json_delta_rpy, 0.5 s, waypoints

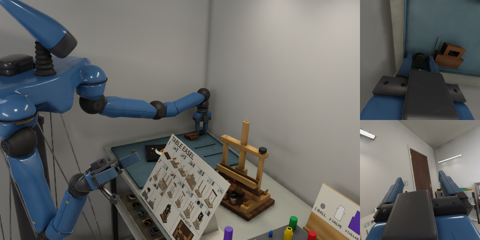R 527 -278 402, 80 -11 59, -14 -99 0, 94. L 400 795 28, 0 -1 -100, -66 -75 1, 40. Base. Camera 1005 -1078 943, -34 85 -40, 92 38 3

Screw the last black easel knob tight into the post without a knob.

{"right": {"position": {"x": 0.1, "y": -0.3, "z": -0.1}}, "left": {"position": {"x": 0.6, "y": 0.7, "z": -5.2}, "rotation": {"roll": 0.1, "pitch": -0.1, "yaw": 0.0}, "grip": 0.00}, "base": {"forward": 0.1, "left": -0.1, "turn_left": 0.0}}
